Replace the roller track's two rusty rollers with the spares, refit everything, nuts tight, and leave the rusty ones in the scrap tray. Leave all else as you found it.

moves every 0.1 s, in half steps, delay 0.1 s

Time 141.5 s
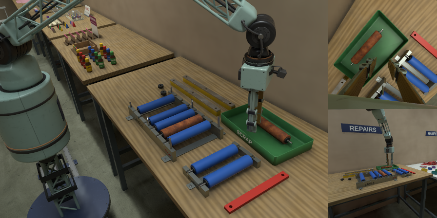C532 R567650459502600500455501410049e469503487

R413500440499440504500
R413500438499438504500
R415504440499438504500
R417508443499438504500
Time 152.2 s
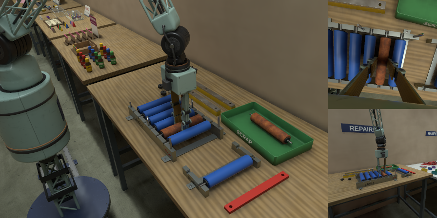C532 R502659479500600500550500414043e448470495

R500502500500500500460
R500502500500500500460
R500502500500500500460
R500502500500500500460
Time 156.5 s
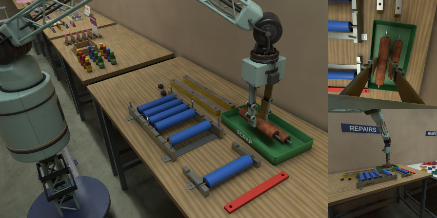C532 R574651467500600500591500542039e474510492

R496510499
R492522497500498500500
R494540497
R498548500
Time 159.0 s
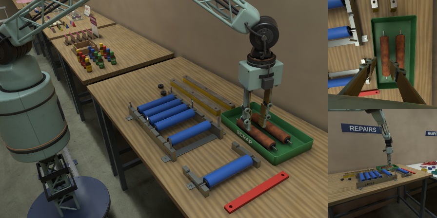C532 R569652460500600500599500517048e472508489

R439488418500564500500
R440494416502564502500
R438498414500564502500
R438502414500564502500
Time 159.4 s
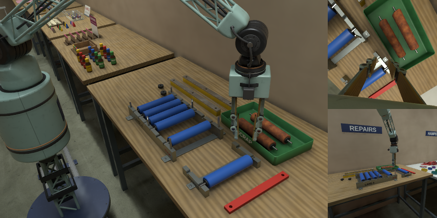C532 R556650442501600501595499467048e465500478

R439504418500564502500
R441506419500564502500
R449512432499564504500
R461512446499558504500
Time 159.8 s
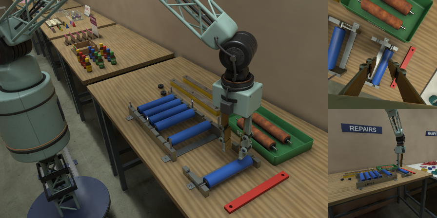C532 R542651425501600501567500426048e457496467

R475512467498536502500
R487512481
R495506493498500502500
hold
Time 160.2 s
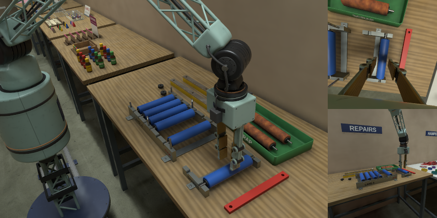C532 R538654418501600501549500413048e455496462

hold
hold
R502510502
R502518502
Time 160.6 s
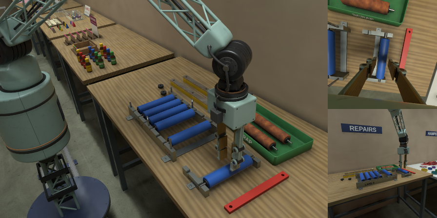C532 R538654418500600500550500413048e455497462

R502532500
R500538500
R500534500
R500524500
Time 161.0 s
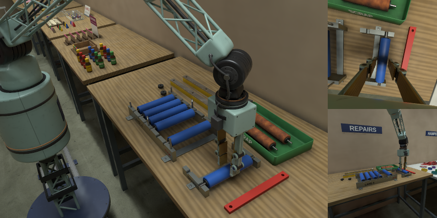C532 R538661418500600500550500413048e457501461

R500512500
hold
hold
R500498500500500500460
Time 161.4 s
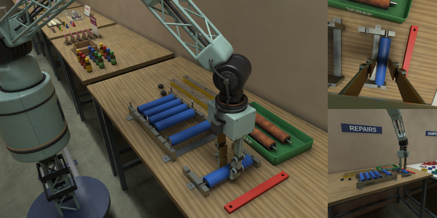C532 R538663418500600500550500413048e458503460

R500500500500500500460
R500500500500500500460
R500500500500500500460
R500500500500500500490
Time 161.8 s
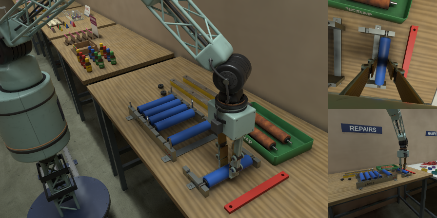C532 R538663418500600500550500413039e458503460

R500500500500500500490
R500500500500500500490
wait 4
R500470500
R498440502
R489426516
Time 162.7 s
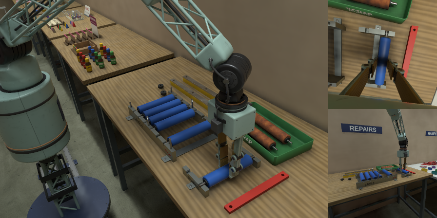C532 R538662418500600500550500413039e457501461

R482438533
R467452559
R454458577
R448466588
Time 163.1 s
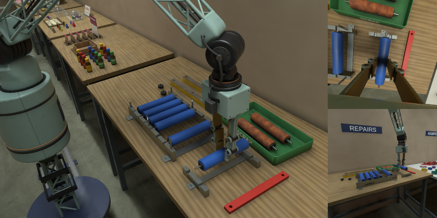C532 R534648426501600500550499413039e452488467

R445474592
R445482592
R445488592
R445492592
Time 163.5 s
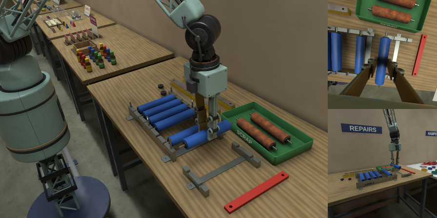C532 R521642448502600498550498413039e444470482

R445498594
R445502594
R448508590
R456516578
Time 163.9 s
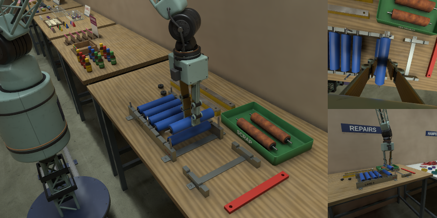C532 R510641466502600499550498413039e441464490

R468520557
R480522535
R491518515
R497510504
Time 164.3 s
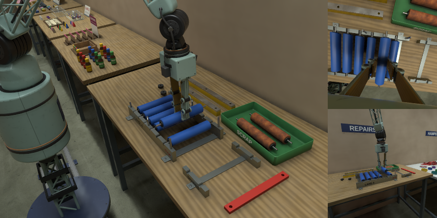C532 R503645479501600499550499413039e441462497

hold
hold
hold
R502512502
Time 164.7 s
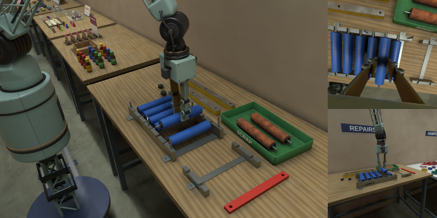C532 R503647480500600500550500413039e441463497

R502524502
R502540500
R500546500
R500542500
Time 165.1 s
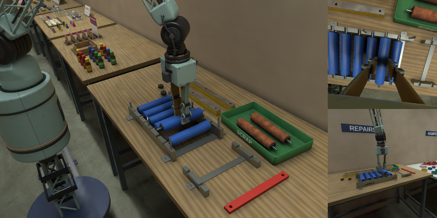C532 R503652480499600500550500413039e445466496

R498530500
R500514500
R500504500
hold
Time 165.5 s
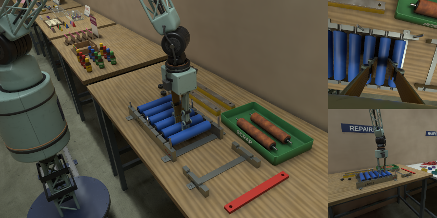C532 R503659480500600500550500413039e448470495

hold
hold
R500502500500500500510
R500502500500500500505
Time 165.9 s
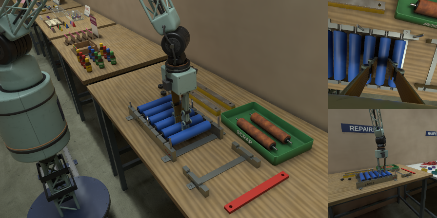C532 R503659480500600500550500413039e449470495

hold
hold
R500502500
hold
R500500502
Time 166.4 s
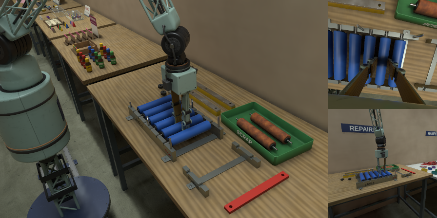C532 R503659480500600500550500413043e448470495

hold
R500500500
hold
hold
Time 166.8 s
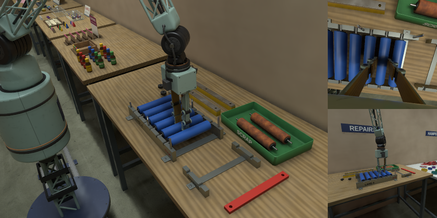C532 R503658480500600500550500413043e448470495

hold
hold
R500470500
R502440502500502502496
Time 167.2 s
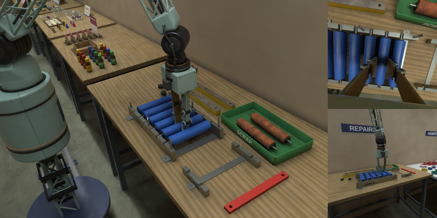C532 R503658480500600500550500413043e448470495

R502434514497520508500
R507452528494538513500
R515464553493546519500
R517466576494550521500
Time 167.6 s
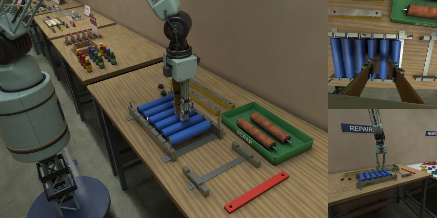C532 R504646483495600498537500407040e443464500

R522478593496552522500
R522486597498552522500
R521492599502550521500
R523498601504550521500
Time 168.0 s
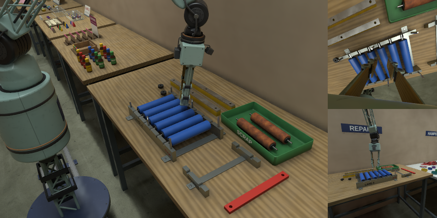C532 R508640501480598499498499400040e449467512

R523504599509552520500
R525508602511554520500
R521510599513552519500
R523516599515552517500
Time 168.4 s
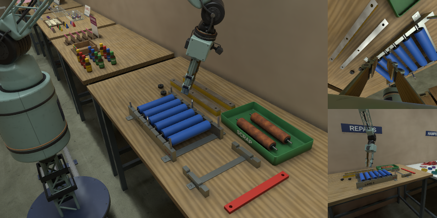C532 R513640523467594512461498408040e458477519

R522524595518552515500
R523530591518554513500
R519536576520554512500
R513538555521554510500
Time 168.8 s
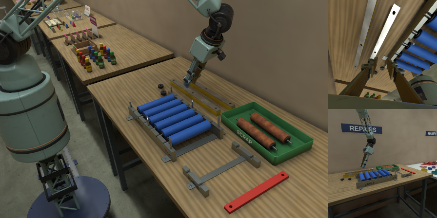C532 R518645543465588533429498429040e465486521

R509532530517538505500
R506524513
R501514504504504499500
hold
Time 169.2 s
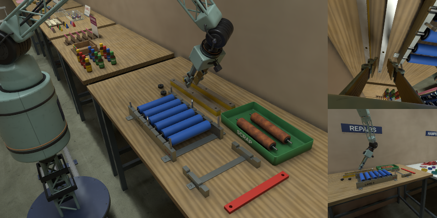C532 R520651552471582549414499449040e468492517

hold
hold
R500516500
R500532500
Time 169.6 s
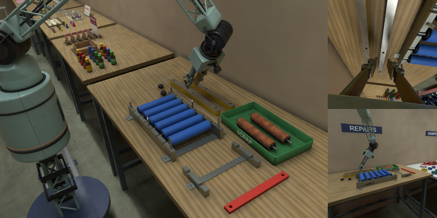C532 R520652552471582550413500450040e468492516

R502538502
R502532500
R500524500
R498518500
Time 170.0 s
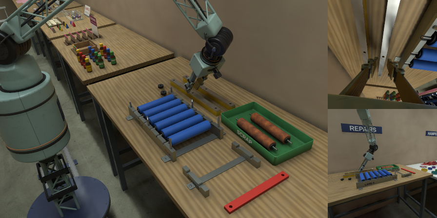C532 R520659552471582550414500450040e471497516

R498508500
R500502500
hold
R500500500500500500460
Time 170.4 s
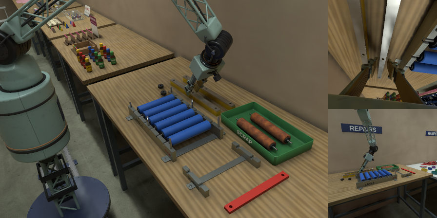C532 R520661552471582550413500450040e472499516

hold
hold
hold
hold
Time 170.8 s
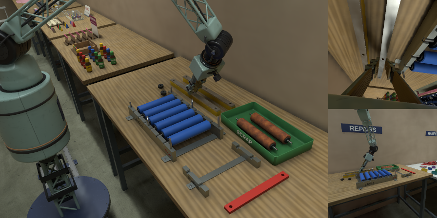C532 R520661552471582550413500450023e472499516

hold
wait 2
R500492500
R501482496
R498464475
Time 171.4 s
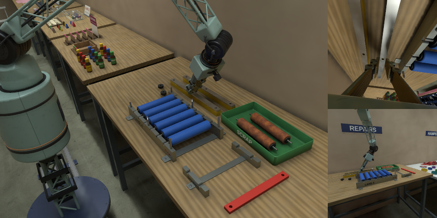C532 R520660552471582550413500450023e471497516

R496450453
R496442432
R495444422
R492452415
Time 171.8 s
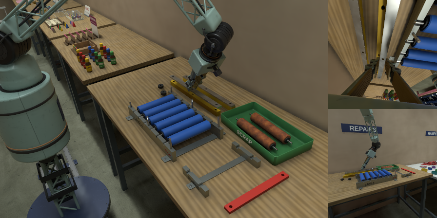C532 R519650540472582550413501450023e467491510

R495454414
R495460412
R493468411
R493482424
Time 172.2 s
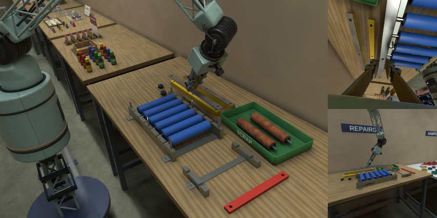C532 R517640521472582550413501450023e462486499

R496496442
R500510467
R500514488
R500510498
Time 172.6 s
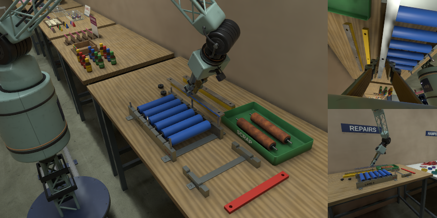C532 R516640511471581550413500450023e461487491

hold
hold
hold
R498502502
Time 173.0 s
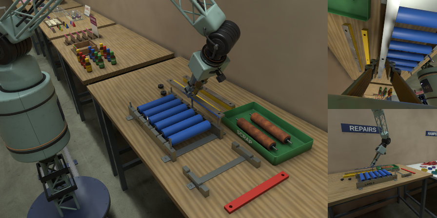C532 R516641510471582550413500450023e461487491

R498506502
R500514500
R500520500
R500526500
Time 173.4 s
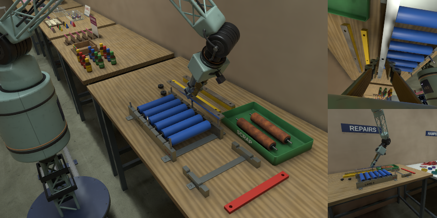C532 R516643511471582550414500450023e461488491

R500530500
R502536500
R500540500
R500536500
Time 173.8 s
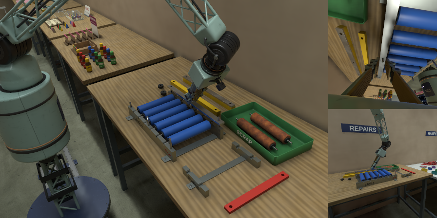C532 R516650511471582550414500450023e464493490

R500524498
R500510498
R500502500
hold
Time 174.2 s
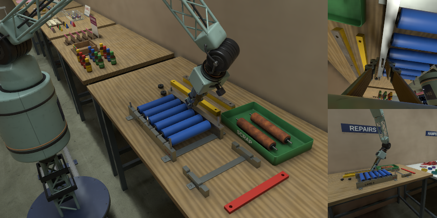C532 R516655511471582550413500450023e466497489

hold
R500502502500502500514
hold
hold
hold
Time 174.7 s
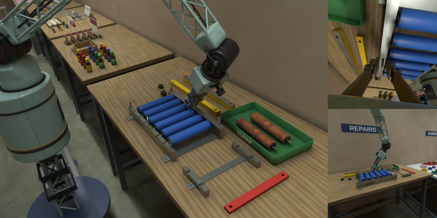C532 R516655511471582550413500450032e466496490

hold
hold
R500476500
R500452500
R498436498
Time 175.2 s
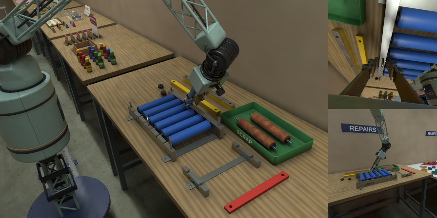C532 R516654511471582550413500451038e465495490

R502440502500498500503
R511460528
R525482557
R536504582
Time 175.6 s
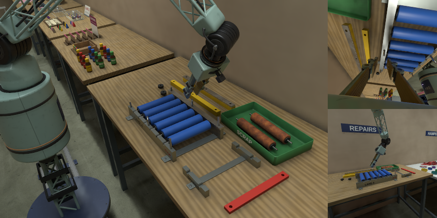C532 R517641513472582550413501450039e461487493

R540514594
R542520599
R544522599
R544524599
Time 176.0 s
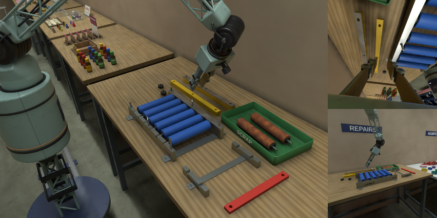C532 R525643532470582549414499449041e467492505

R542528597
R536528583
R529524568
R521518544
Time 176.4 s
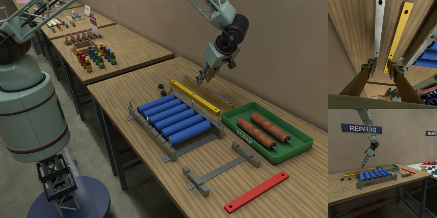C532 R534649552469582549414498449041e473500518

R512514524
R505508509
hold
hold
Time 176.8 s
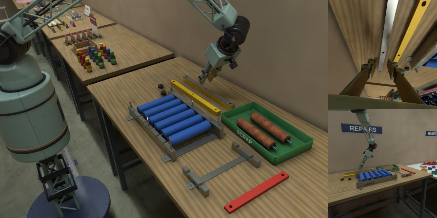C532 R537652559470582549414499450041e475503521

hold
R500518500
R500532500
R502538500
